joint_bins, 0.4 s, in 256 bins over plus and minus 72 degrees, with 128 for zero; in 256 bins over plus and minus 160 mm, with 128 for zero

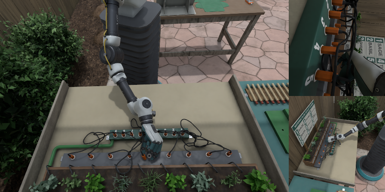R joints 7 42 44 -62 -21 57, 415 -736 60, -2 -85 -52, 97 -14 19, 18, tips 15 23 123, 15 68 125, 6 44 74, -10 41 66, -21 40 58. Torso joints 455. Base. Camera 490 -872 758, -27 50 -83, 91 42 -4

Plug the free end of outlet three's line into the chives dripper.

128 128 127 123 128 134 44 127 130 129 128 128 128 128 128 128 128 128 128 128 127 129 128 128 128 128
